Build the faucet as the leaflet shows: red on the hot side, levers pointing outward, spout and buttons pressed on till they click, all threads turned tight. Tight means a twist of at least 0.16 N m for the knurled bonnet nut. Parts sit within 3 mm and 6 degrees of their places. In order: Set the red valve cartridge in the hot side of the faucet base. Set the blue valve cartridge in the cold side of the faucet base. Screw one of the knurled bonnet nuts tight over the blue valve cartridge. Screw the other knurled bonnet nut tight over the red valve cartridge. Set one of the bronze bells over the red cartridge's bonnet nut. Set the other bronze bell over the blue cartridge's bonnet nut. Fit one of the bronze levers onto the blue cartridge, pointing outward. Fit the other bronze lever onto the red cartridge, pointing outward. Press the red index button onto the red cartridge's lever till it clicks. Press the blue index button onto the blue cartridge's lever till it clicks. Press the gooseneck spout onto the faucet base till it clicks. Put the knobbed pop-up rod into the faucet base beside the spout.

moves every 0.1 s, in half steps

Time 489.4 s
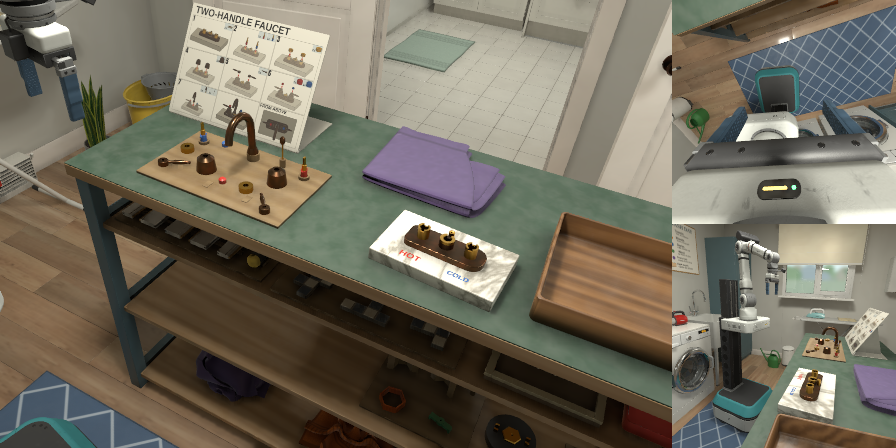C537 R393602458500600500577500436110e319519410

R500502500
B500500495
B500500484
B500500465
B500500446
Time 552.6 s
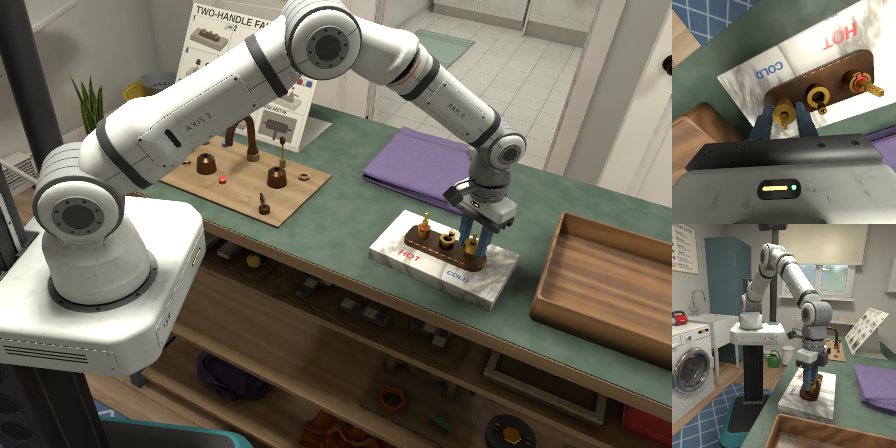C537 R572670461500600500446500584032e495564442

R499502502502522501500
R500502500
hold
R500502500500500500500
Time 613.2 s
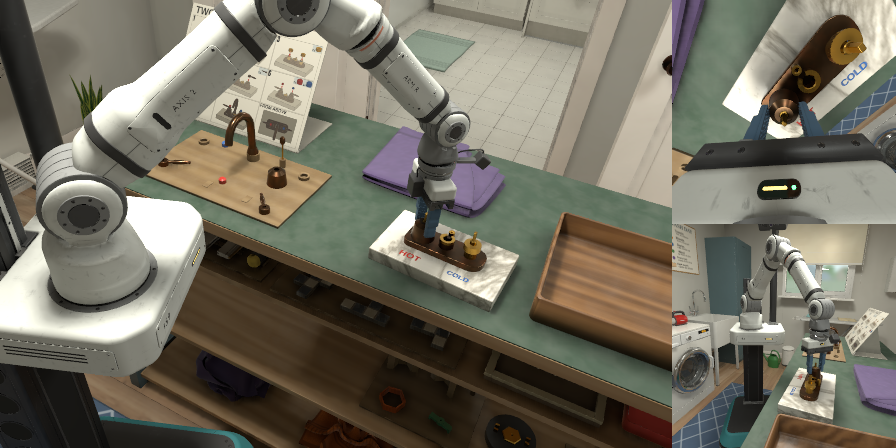C537 R551668475500600500521500402042e484553449

R500504500500500500509
hold
hold
hold
hold
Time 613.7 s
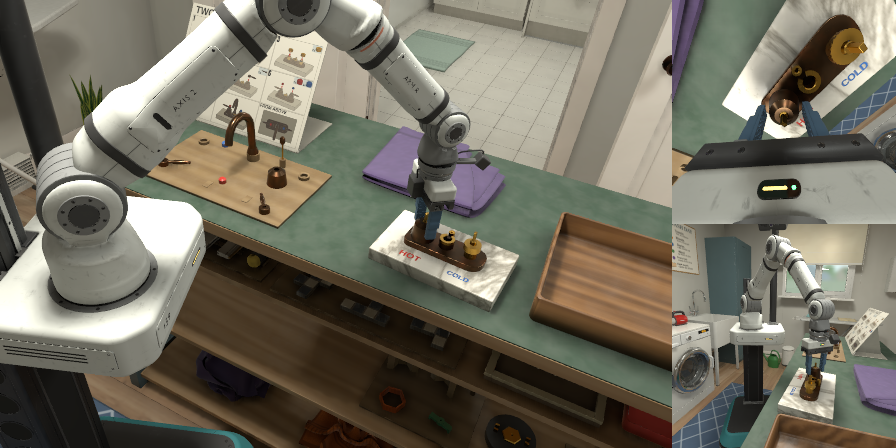C537 R551669475500600500521500402051e484553449

hold
hold
R498482499
R497462501
R484444512
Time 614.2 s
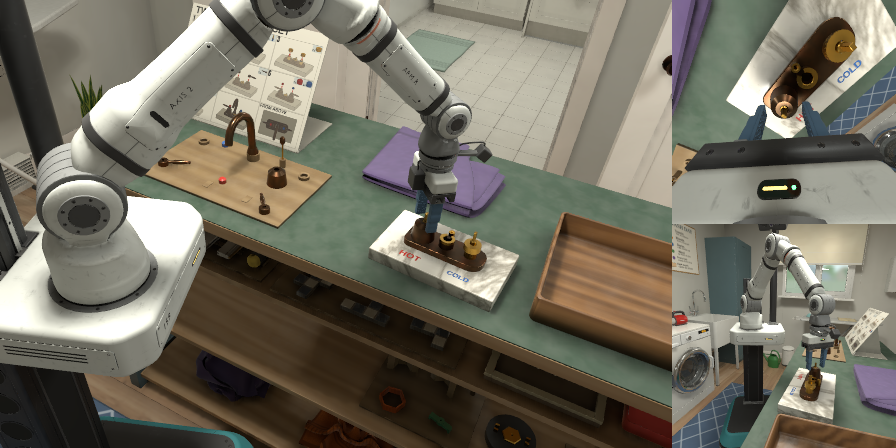C537 R551663476500600500521500402051e483551449

R467438525
R445448541
R426462552500500500505
R418478558
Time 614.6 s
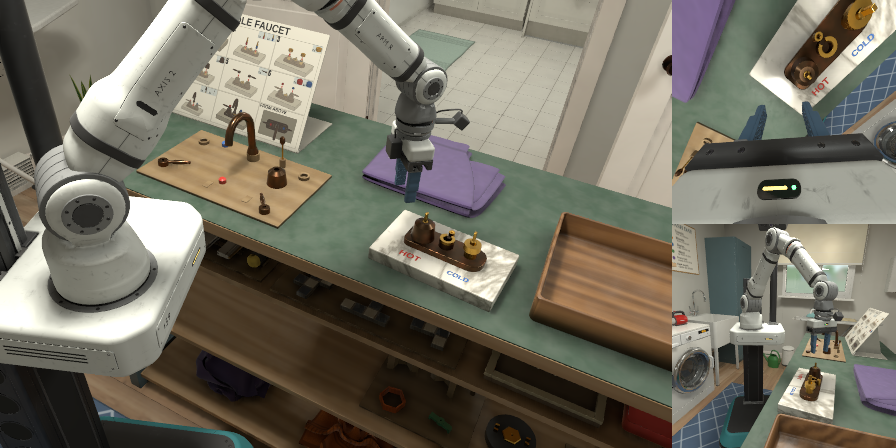C537 R540653484500600500521500402051e472542450

R415488561
R415496563
R415502563
R413508560
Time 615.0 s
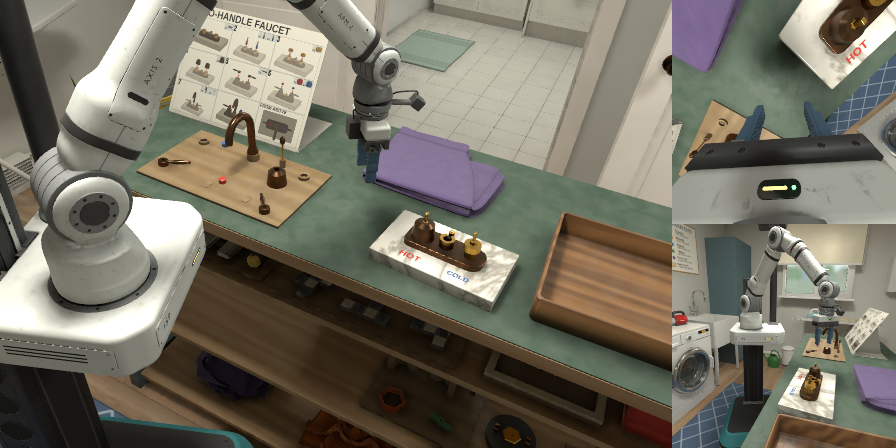C537 R519652499501600500521500402056e461537455

R415512561
R415514561
R415518561
R415520561
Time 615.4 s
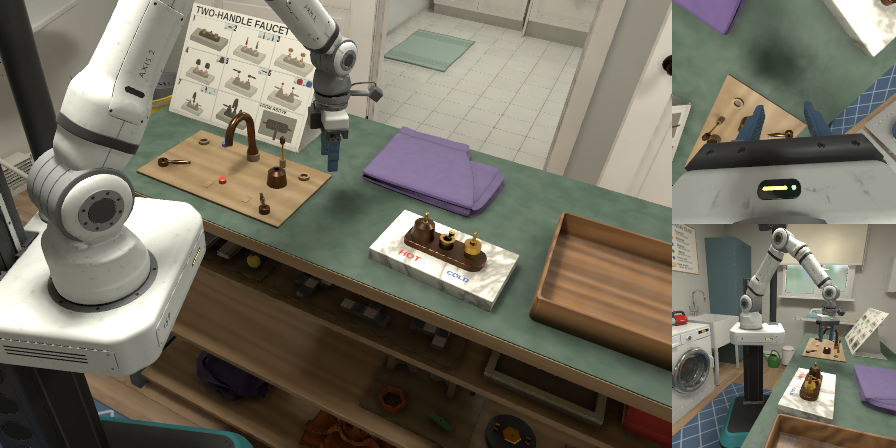C537 R500655512501600500521499402056e453535462

R416524559
R418528560
R418532558
R424538553
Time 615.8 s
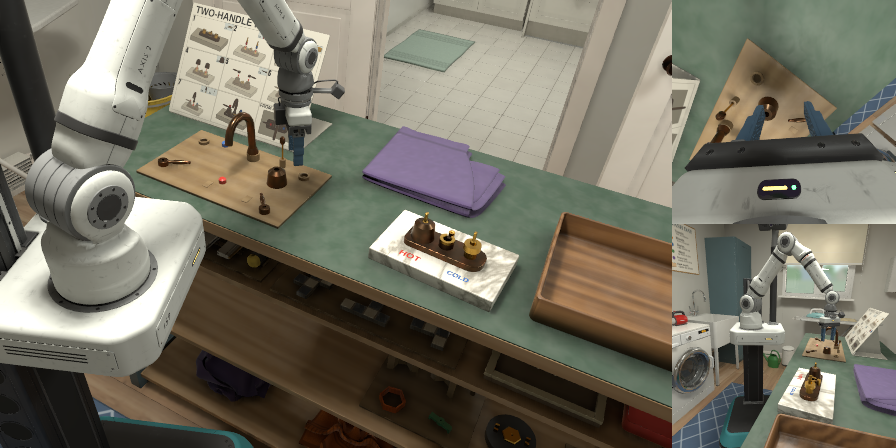C537 R482661524501600499521499402056e447537470

R432542547
R453540533
R475534519
R491520508
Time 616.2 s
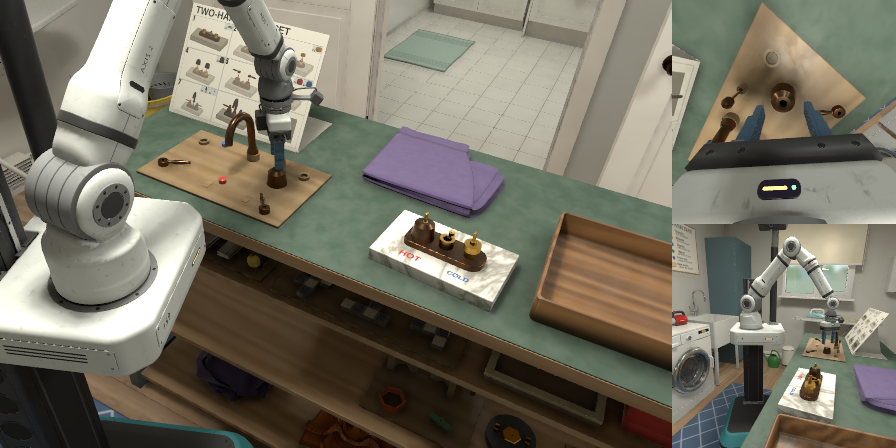C537 R474668530501600499521499402056e444541478

R497508501
hold
R500502500
hold
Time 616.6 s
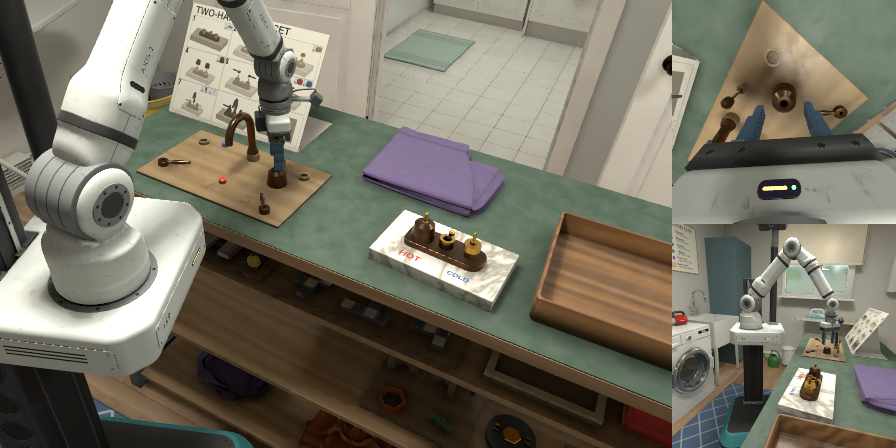C537 R474668531500600500521500402056e444541478

hold
hold
R500514500
R502528501
R502534501
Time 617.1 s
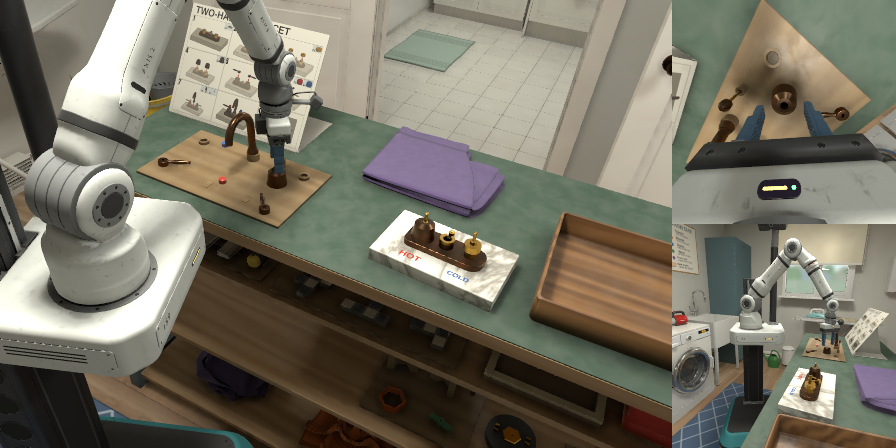C537 R474671531500600500521500402056e445543480

R500532500
R499528497
R499524497
R502516501
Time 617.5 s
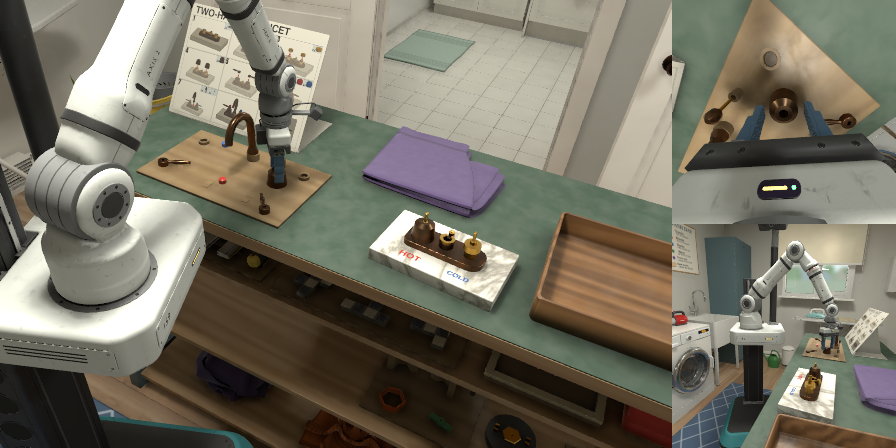C537 R474677531500600500521500402056e447546482

hold
R500502500
R498500499500500500460
R498502499500500500460
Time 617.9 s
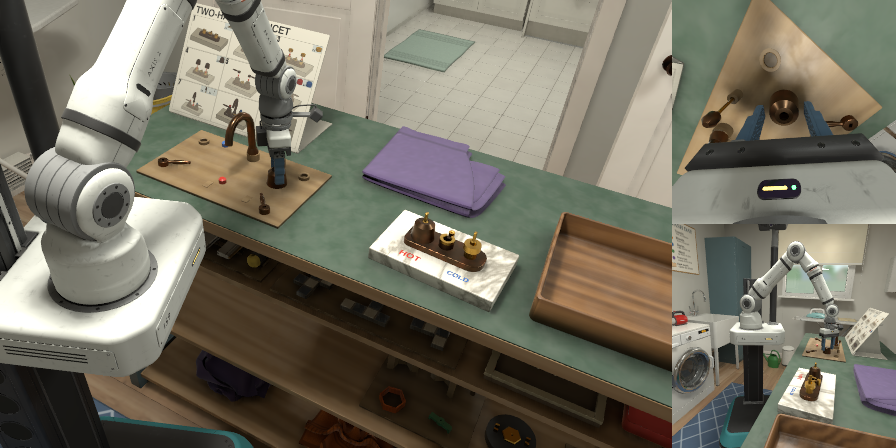C537 R474677531500600500521500402056e447546483

R500502500500500500460
R500502500500500500460
R500502500500500500460
R500502500500500500490
R500502500500500500490
R500502500500500500490
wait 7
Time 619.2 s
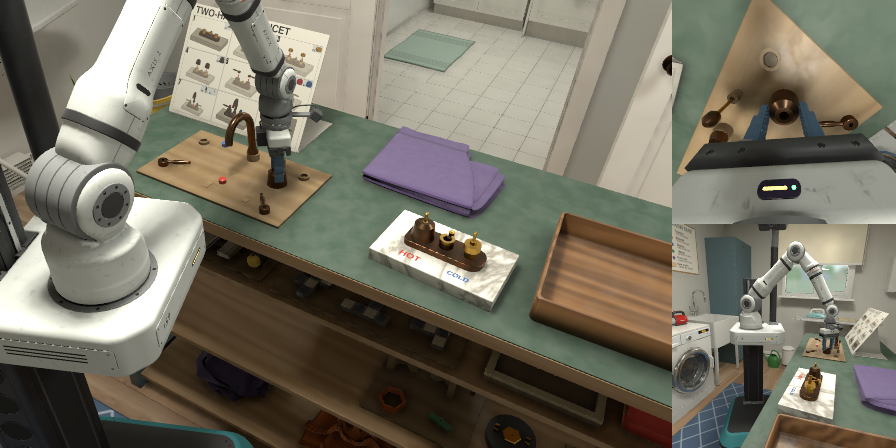C537 R474678531500600500521500402043e447546483

R503482497
R511460493
R530446478
R549442465
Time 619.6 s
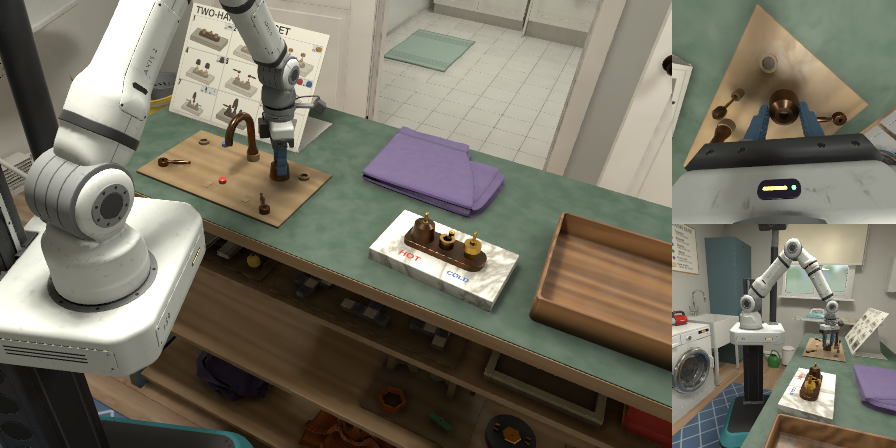C537 R477670529500600500521500402043e447542478

R565444456
R574452448
R579462446
R581468444
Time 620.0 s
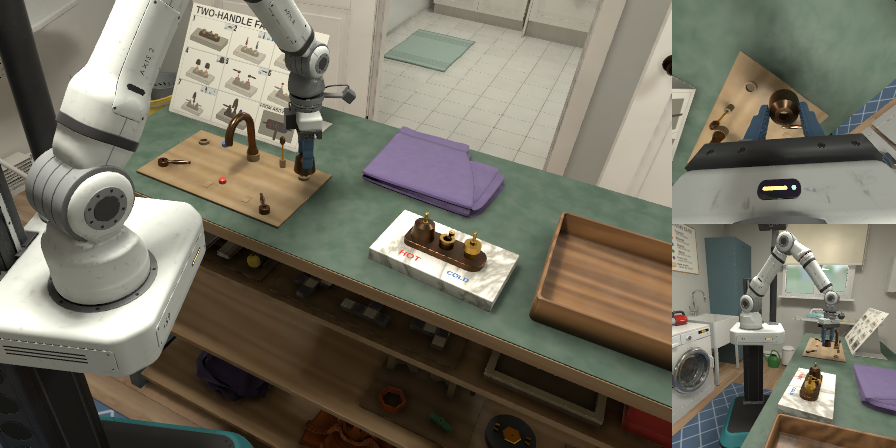C537 R492659518500600500521500402043e451537467

R582472442
R582476442
R582478442
R584482443
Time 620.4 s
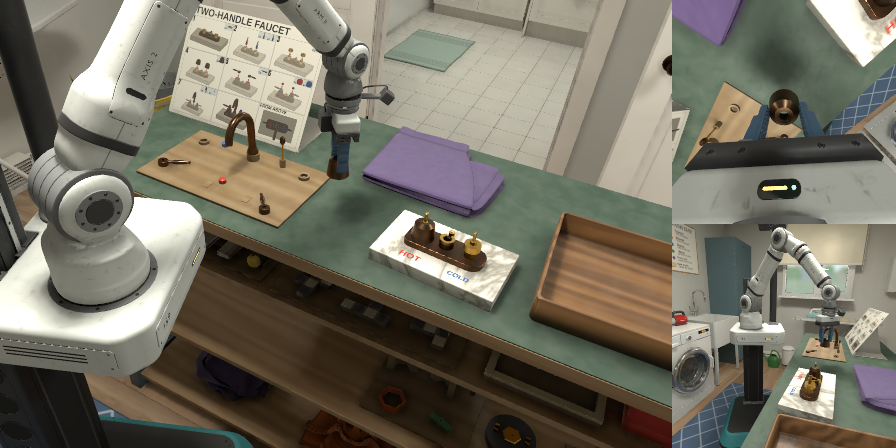C537 R510653506500600500521500402043e457536459

R584484441
R582486440
R582486440
R584488441
